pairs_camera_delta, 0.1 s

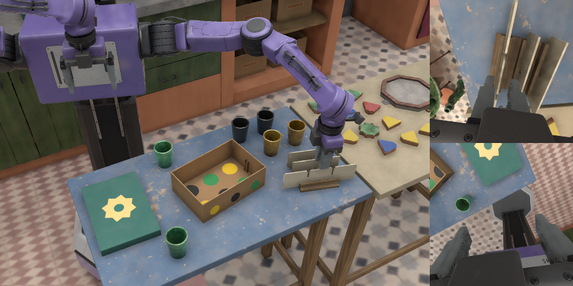R -309 -147 1136, 1 73 68, -99 11 -10, 94. L 305 51 1273, 1 73 69, -17 -67 72, 22. Base. Camera 1010, -1 -73 -68

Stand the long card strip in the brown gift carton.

R: position x=+0 y=+0 z=+0 | L: position x=-1 y=+17 z=+16 rotation rx=-0.1 ry=+0.1 rz=+0.0 | base forward=+0 left=+0 turn_left=+0.0
